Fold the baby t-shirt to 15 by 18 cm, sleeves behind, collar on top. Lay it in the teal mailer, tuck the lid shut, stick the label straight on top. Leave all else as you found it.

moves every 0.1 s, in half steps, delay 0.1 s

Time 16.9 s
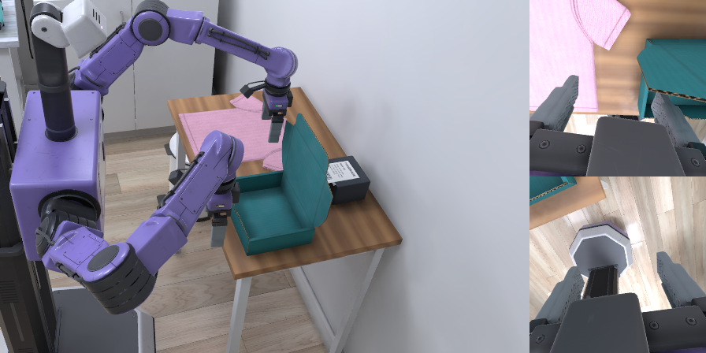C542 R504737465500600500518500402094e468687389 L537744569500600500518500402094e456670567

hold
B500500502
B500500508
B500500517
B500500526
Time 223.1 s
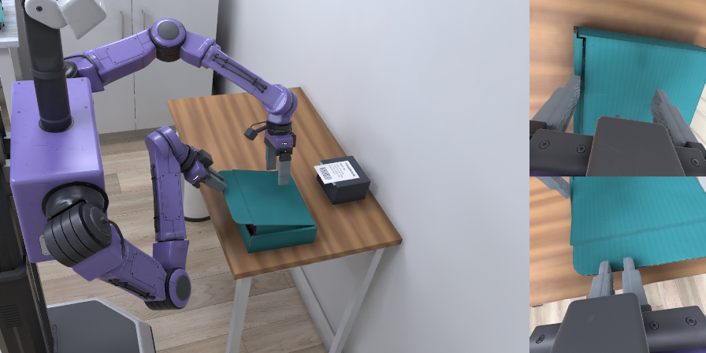C542 R507759523567571521530500405016e481767443 L546764543511595472529470409090e463692585

L547500511509498487500
L557502513509498487500
L563502514509498485500
L563502512509498485500
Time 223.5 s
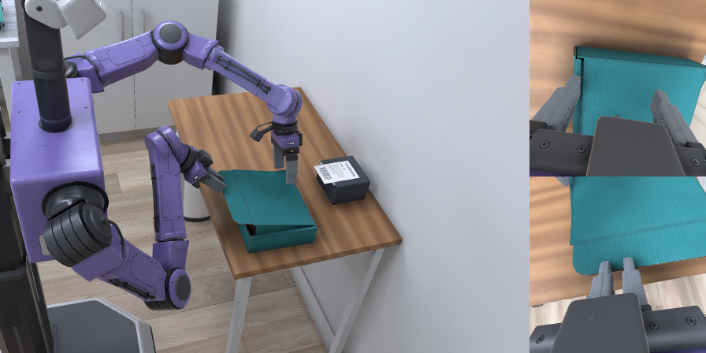C542 R507759523567571521530500405016e481767443 L552764544516596475528472408090e465692582

L557502509511498486500
L546506503510498488500
L537510497510498490500e515516474
L528520491507498493500
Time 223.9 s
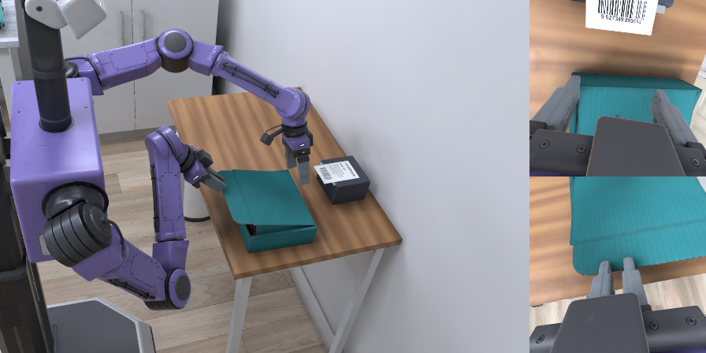C542 R507759523567571521530500405016e481767443 L562765546523595481526475407090e470695576

L521530484507498497500
L516540483
L511542484504500501500
L507540487504500501500
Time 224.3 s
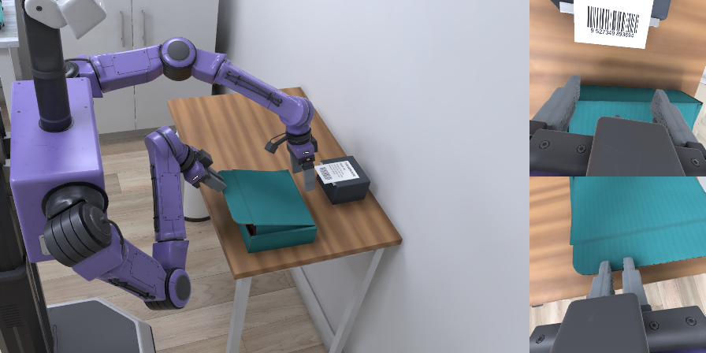C542 R507759523567571521530500405016e481767443 L565769543525596484527478406090e472699571

L502538490
L497534493
L493530493
L493520497
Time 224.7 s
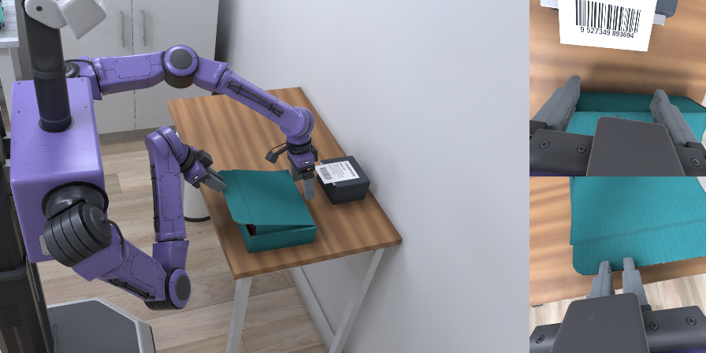C542 R507759523567571521530500405016e481767443 L566774542524596486527479406090e473701569

hold
hold
hold
hold
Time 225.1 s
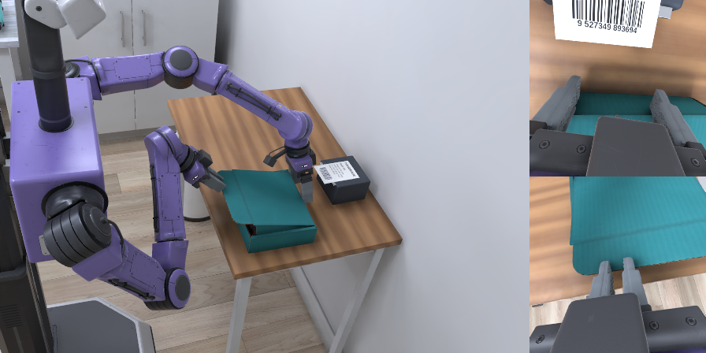C542 R506759523567571521530500405016e481767443 L565776542524596486526480406090e473702570

hold
R502504500500500498500
R502508500
R502512500501498496500
R504514501501498494500
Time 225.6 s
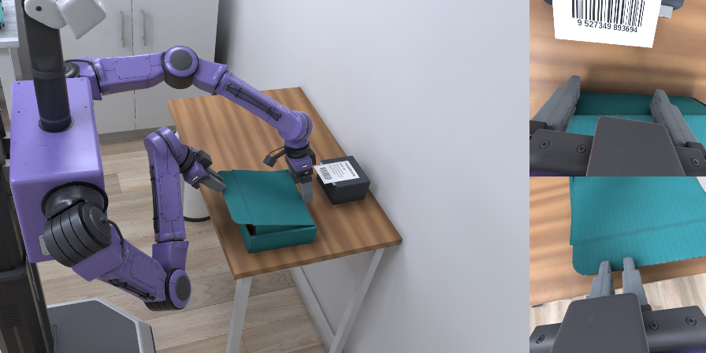C542 R506759523567571521531500405016e481767443 L565777542524596486526480406090e473702570

R504516501501498492500
R504516501502500490500
R504518501504500491500
R504518501504500491500
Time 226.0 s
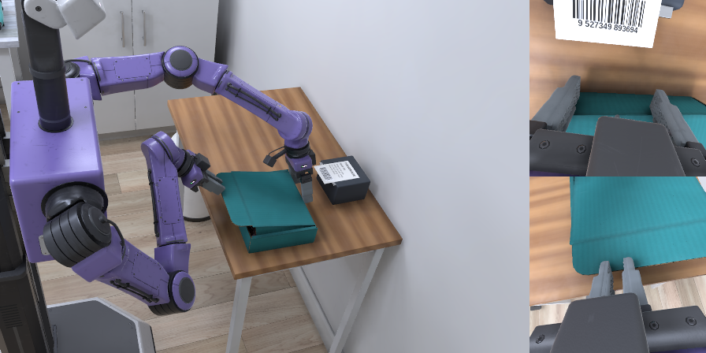C542 R506761523570568522531499405016e484766440 L565777542525596486526480406090e473702570

R506516501504500491500
R506516501502500490500
R508516501502500490500
R509516504504500491500
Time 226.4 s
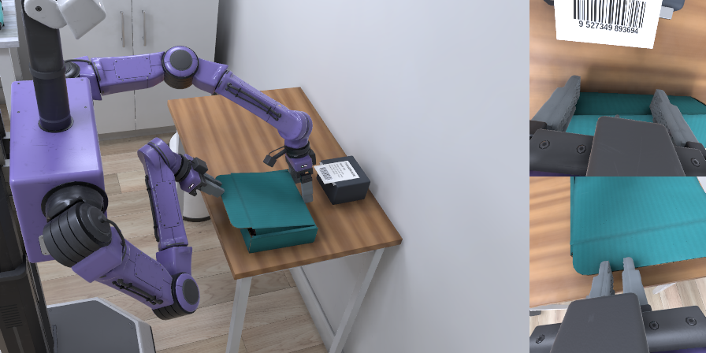C542 R506764523573564524531499405016e487764437 L565777542525596486526480406090e473702570

R509516504504500489500
R511516504504500489500
R513514505505500487500
R516510503505500487500
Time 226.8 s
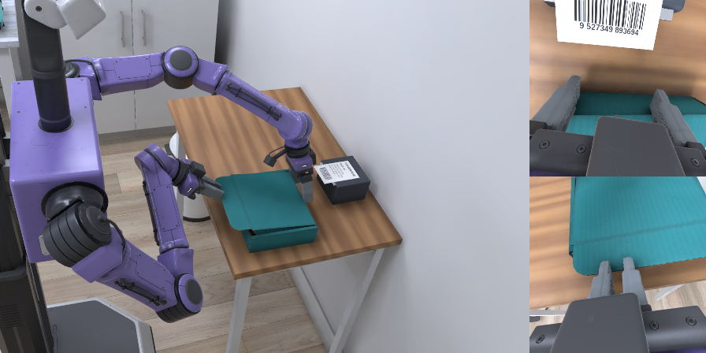C542 R506766523577559525532500405016e489763435 L565777542525596486526480406090e473702570

R516508503505500487500
R516506503
R516504503501500492500
R500500500500500500500 L500500500500500500500
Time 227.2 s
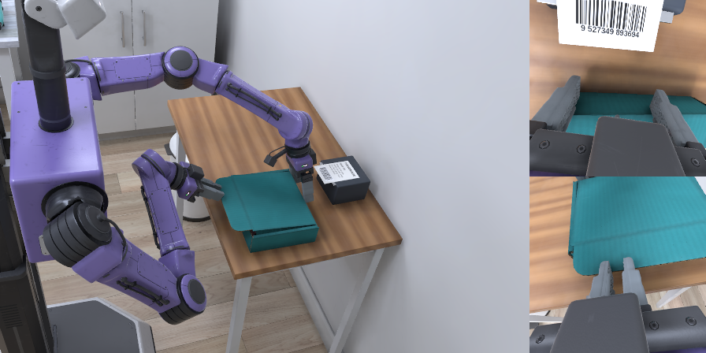C542 R506767523579555526532500405016e490762433 L566777543525596486526480406090e473702570

R500500500
hold
hold
hold
hold
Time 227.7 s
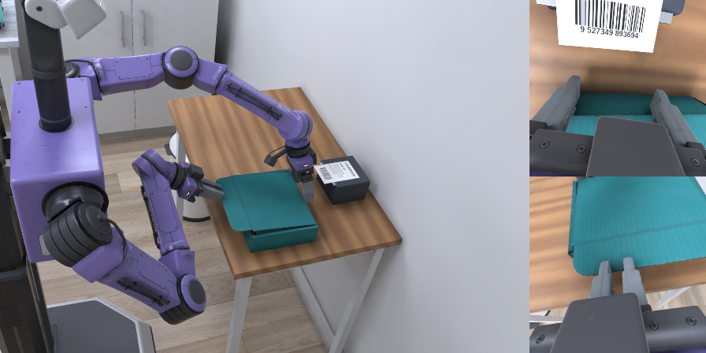C542 R506767523579556526532500405016e490762434 L566776543525596486526480406090e473702570

hold
R502504500
R502508500500502500500
R502514500
R502516500500502502500
R504518501499502504500
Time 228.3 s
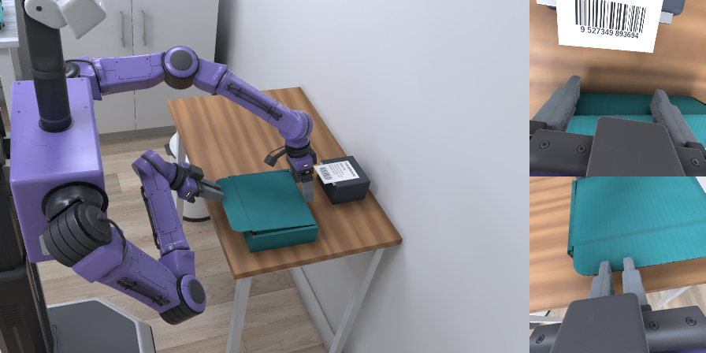C542 R506768523579556526531500405016e490762433 L566776543525596486526480406090e473702570

R504518501
R504518501
R504518501500500502500
R504518501
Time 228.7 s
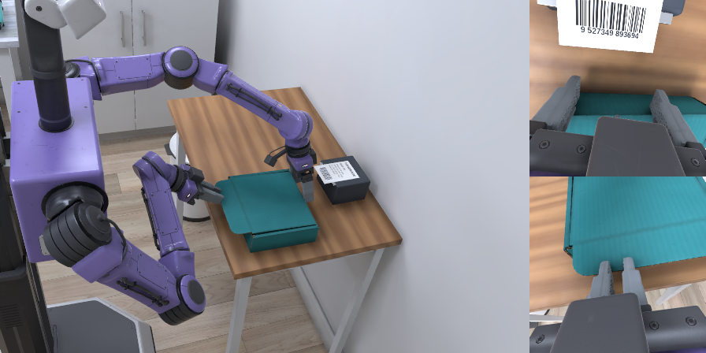C542 R506770523578557525531500405016e490762433 L566776543525596486526480406090e473702570

R506518501500500500500
R506518503500500498500
R507516503501500494500
R507516503501500492500e517484495
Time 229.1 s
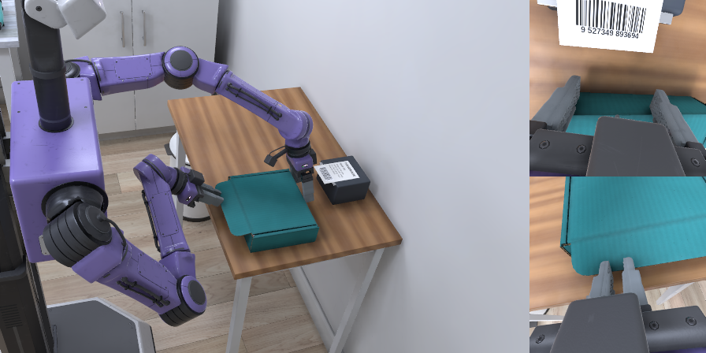C542 R506773523578557526531500405016e490762432 L566776543525596487526480406090e473702570

R509516504504500489500e523478496
R510518502504500489500e525476497
R510514502504500491500
hold
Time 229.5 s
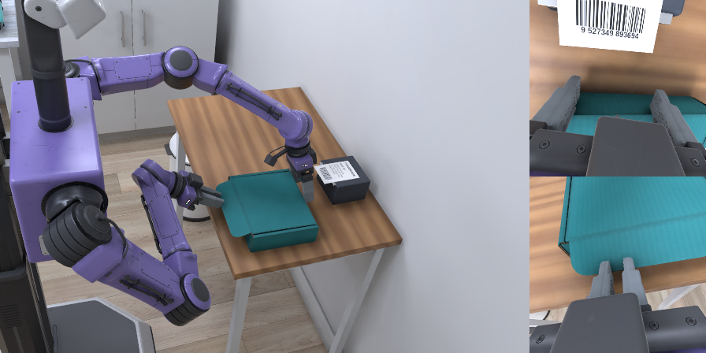C542 R507775524581552527531500405016e493759432 L566776543525596486526480406090e473702570

hold
hold
hold
R506506501500500498500
R510508502501502492500
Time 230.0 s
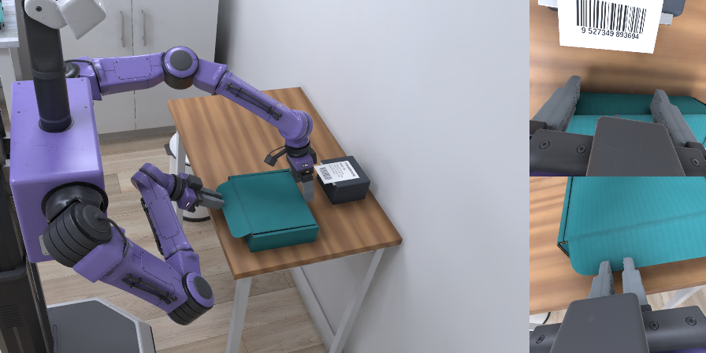C542 R507775524582550527531500405016e494758432 L566776543525596486526480406090e473702570

R512510502503502486500e512486502
R513510505505500483500e517480505
R513510505506500481500e520476504
R516512503506500481500e519476506
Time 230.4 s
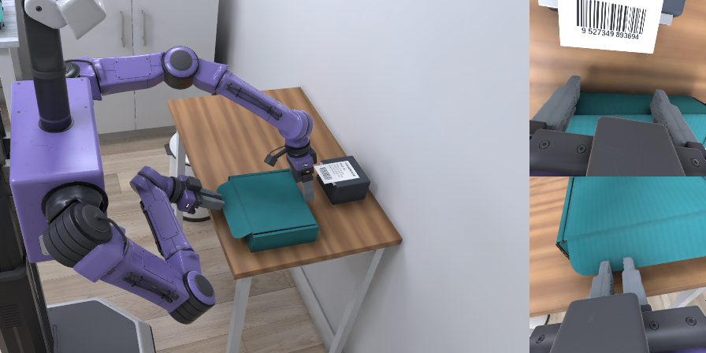C542 R508776524585544528531500405016e496756432 L566776543526596487526480406090e473702570

R516510503506500479500e519478508
R516506503506500477500e517478509
R514502503506500481500e514480511
R512494502505500485500e514480511
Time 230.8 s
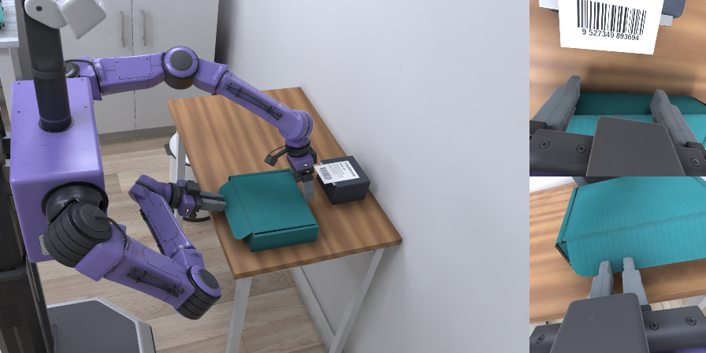C542 R509777524590533529531500405016e498753434 L566776543526596487526480406090e473702570

R510490502504502491500e513482509
R510486502e511484508
R510482502e511484506
R510482502
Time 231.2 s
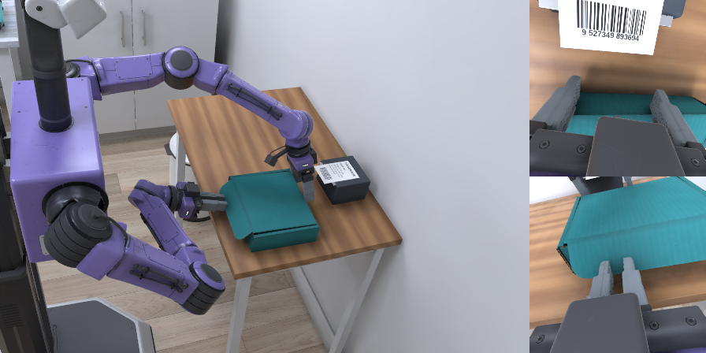C542 R510776524591528530531500405016e500751435 L566776543526596487526480406090e473702570

R510482502500500498500
R509482504e511484504
R509484504e511484504
R507488503e509486506
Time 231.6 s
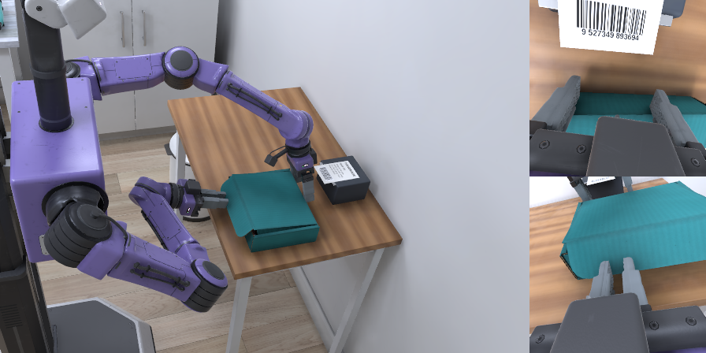C542 R511774525591528530531500405016e501750435 L566776543526596487526480406090e473702570

hold
hold
hold
R504498501
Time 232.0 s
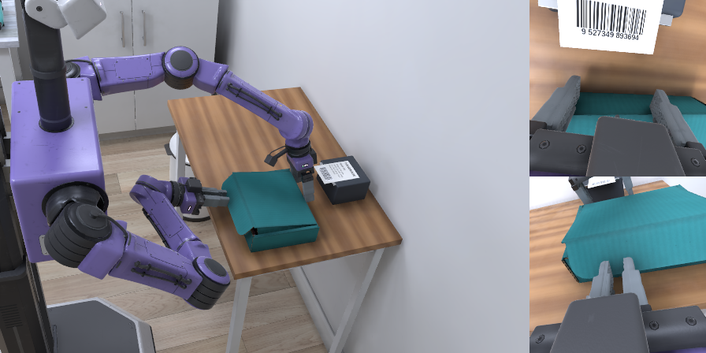C542 R511773525591528530531500405016e501748436 L566776543526596487526480406090e473702570

hold
R504498501501500496500
R504498501504500489500
R502498500508500477500
R502498500510500469500e499498514
R502496500511500465500e502492521
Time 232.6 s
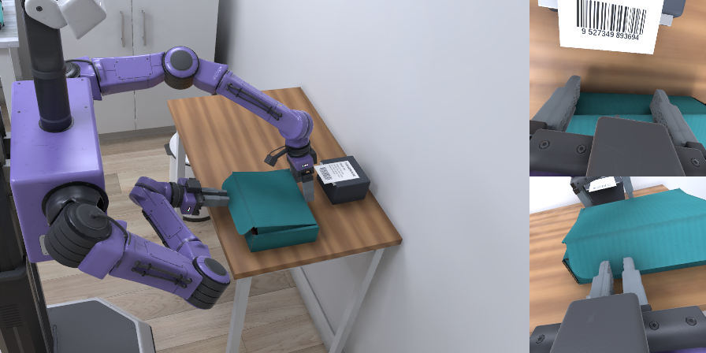C542 R511772525593521530531500405016e501748436 L566776543525596487526480406090e473702570

R504492501510500471500
R508488501
R509484504504500489500
R509484504
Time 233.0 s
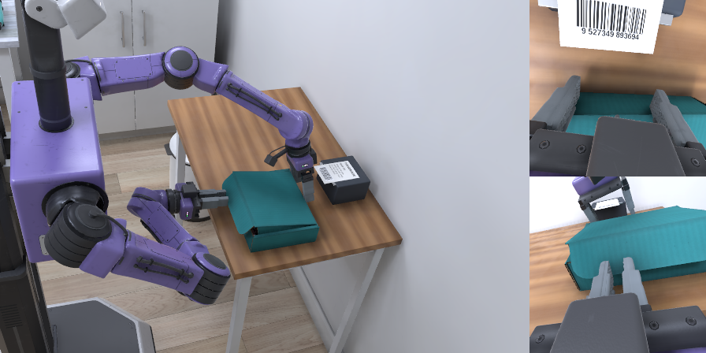C542 R511771525595507531531500405016e502747438 L566776543525596487526480406090e473702570

R509484504
R511484504
R511486504
R513486505
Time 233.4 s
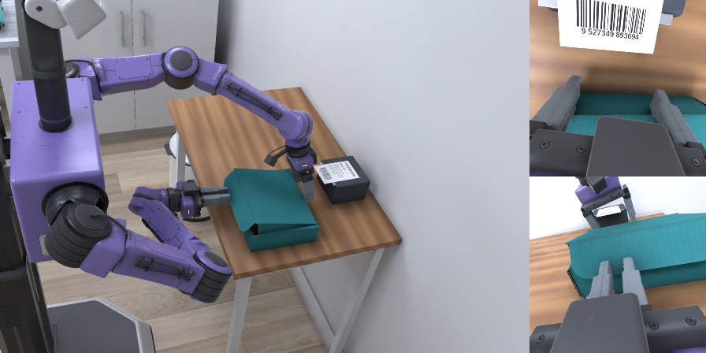C542 R512769525595505531531500405016e502746438 L566776543525596487526480406090e473702570

R515488505
R515488505
R517492505
R515494505
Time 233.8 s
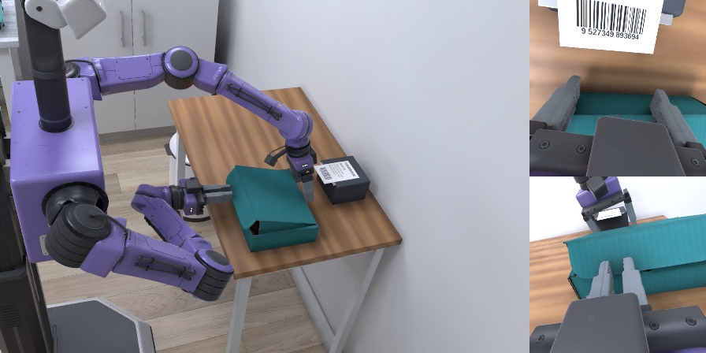C542 R514767526595505531531500405016e503744438 L566776543525596487526480406090e473702570

hold
R508496501
hold
hold
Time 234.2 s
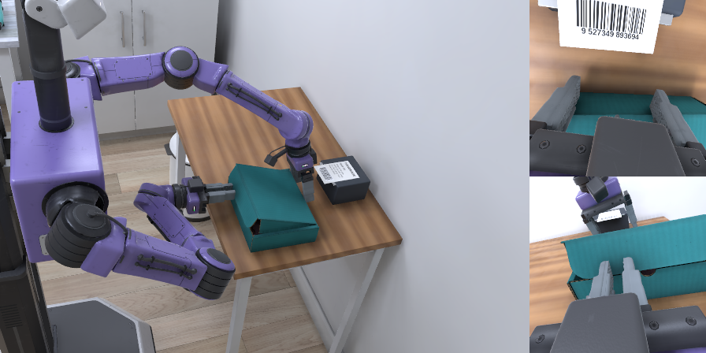C542 R515766526595505531531500405016e504744438 L566776543525596487526480406090e473702570

hold
hold
R504500501500500502500
R509500504
R513500505499500504500
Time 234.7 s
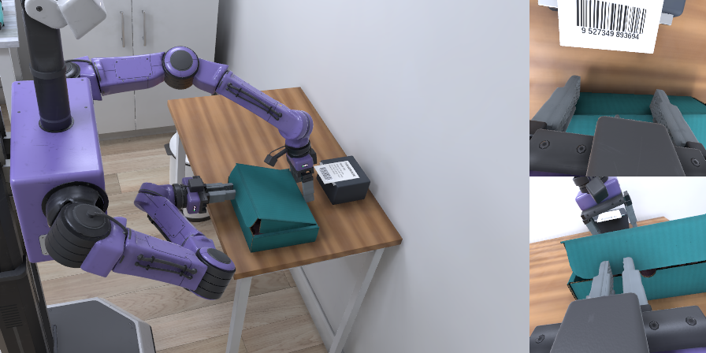C542 R516766526595505531531500405016e504743438 L566776543525596487526480406090e473702570

R515500505496502509500
R515500505495502515500
R515500505494500521500
R513500505490500529500
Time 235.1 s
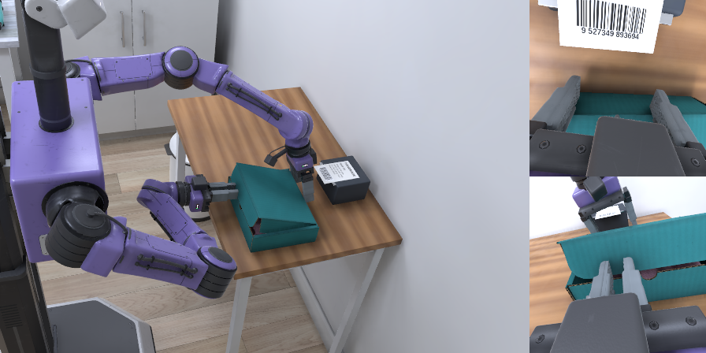C542 R517766527595511530531500405016e505742438 L566776543525596487526480406090e473702570

R510500502489500535500
R506502501486500540500
R500504500486500542500
R500506500486500544500
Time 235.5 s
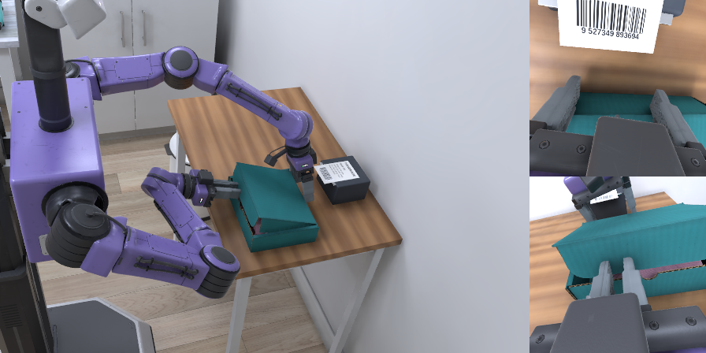C542 R518766527590532529531500405016e506739436 L566776543525596487526480406090e473702570

R498508500487500544500
R498510500488500542500
R498512498488502541500
R498514498489500537500
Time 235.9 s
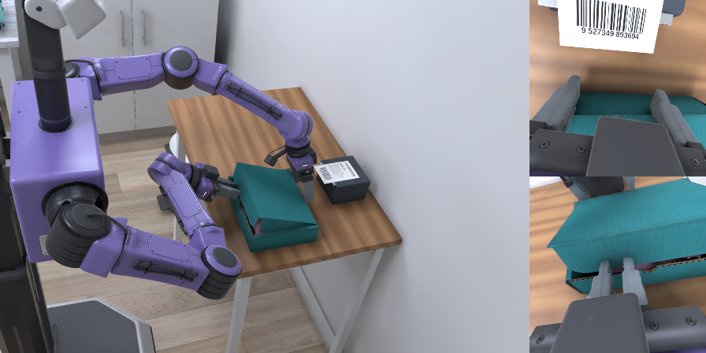C542 R517768527580553526531500405016e507738436 L566776543525596487526480406090e473702570

R498514498490500533500
R498514500490500531500
R498514500491500527500
R498512500492500523500
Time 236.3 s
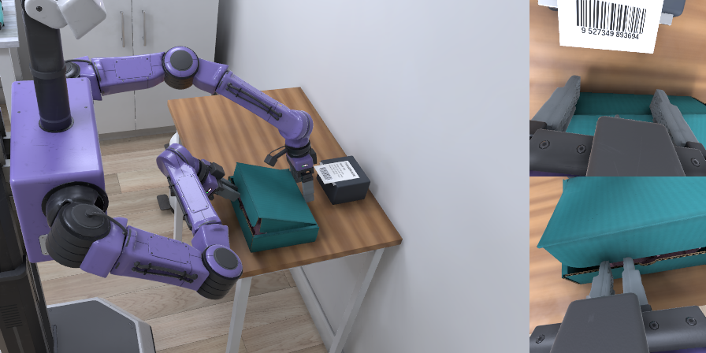C542 R517770527570567523531500405016e507738435 L566776543525596487526480406090e473702570

R498510500495500517500
R500506500
hold
hold
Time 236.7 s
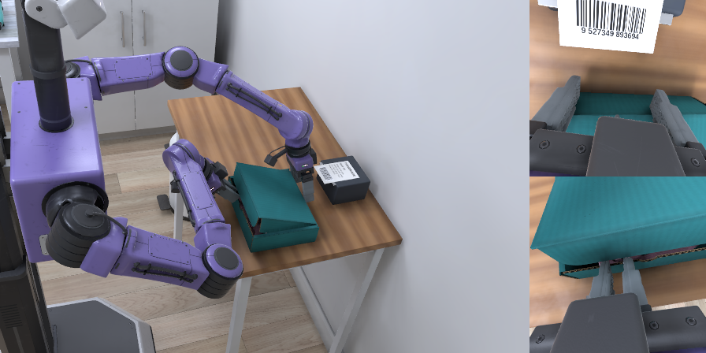C542 R517771526565573521531500405016e507737435 L566777543525596486526480406090e473702570

hold
hold
hold
L500488502
L501476504
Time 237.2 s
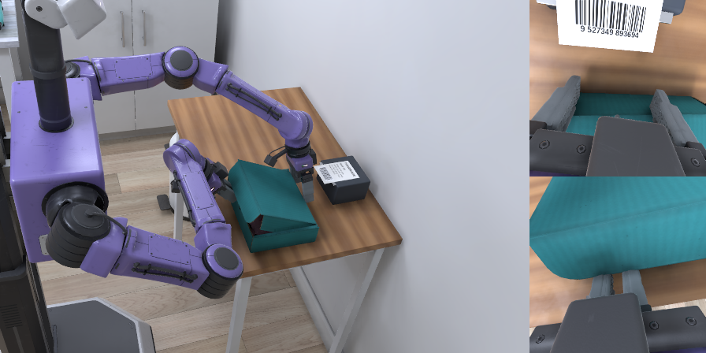C542 R517771526565573521531500405016e508737435 L566777542525596486526480406090e473702570

L501462506
L500458510
L500458512496500501500
R500502500 L497460516491500502500
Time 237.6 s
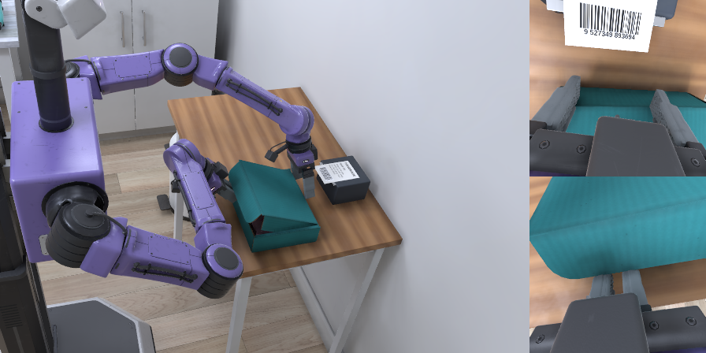C542 R517771526565573521531500405016e507737435 L566771544525596486526480406090e472699571

L494462521487500506500
L489464526484500507500
L487470528482500509500
L487476526482500509500
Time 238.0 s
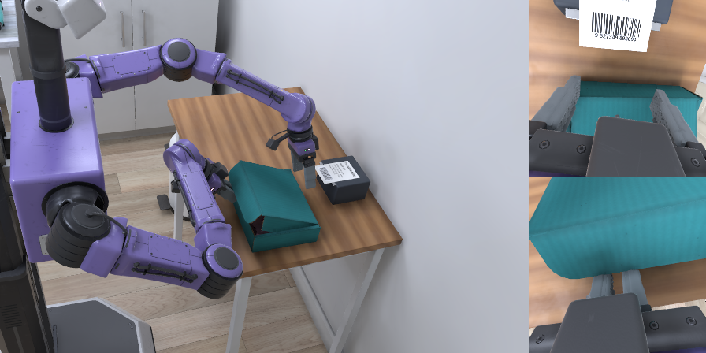C542 R517771526565573521531500405016e507737435 L565765547523595480527474407090e471698574

L486484518484500509500
L484492507486502508500
L476496497491502506500
L465498489493502507500
